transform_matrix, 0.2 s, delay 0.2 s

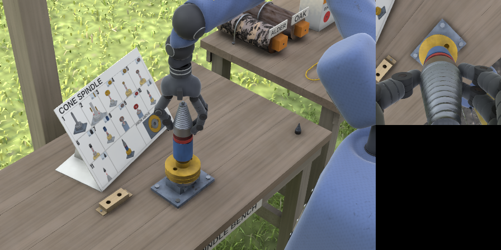R 655 -91 248, -2 0 -100, -77 -64 2, 48, tips 0 -35 176, 15 36 178, -15 35 178. Base. Camera -255 856 1297, 53 -57 -62, -73 -69 1
matrix: 0.643 -0.765 -0.023 0.655 -0.766 -0.643 -0.004 -0.091 -0.011 0.020 -1.000 0.248; gripper: 0.048; thumb: 0.000 -0.035 0.176; index: 0.015 0.036 0.178; middle: -0.015 0.035 0.178
base: 0.000 0.000 0.000

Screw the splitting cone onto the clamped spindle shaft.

matrix: -0.022 -0.999 -0.025 0.657 -1.000 0.021 0.006 -0.092 -0.006 0.026 -1.000 0.248; gripper: 0.033; thumb: 0.000 -0.011 0.169; index: 0.015 0.014 0.172; middle: -0.015 0.015 0.172
